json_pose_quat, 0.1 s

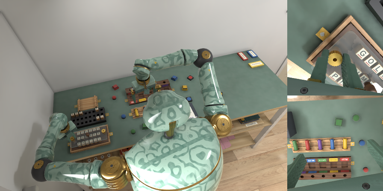R 410 -37 319, 0 0 -100, 0 100 0, 110. L 509 431 68, 0 0 -100, 35 -94 0, 24. Base. Camera -215 199 1140, 60 -22 -77, -42 -91 -6
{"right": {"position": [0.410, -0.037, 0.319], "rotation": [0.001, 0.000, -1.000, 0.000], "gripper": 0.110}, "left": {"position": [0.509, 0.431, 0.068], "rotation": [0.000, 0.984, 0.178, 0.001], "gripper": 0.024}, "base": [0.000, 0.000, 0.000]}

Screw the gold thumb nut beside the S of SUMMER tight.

{"left": {"position": [0.508, 0.431, 0.068], "rotation": [0.001, 0.986, 0.165, 0.001], "gripper": 0.015}}
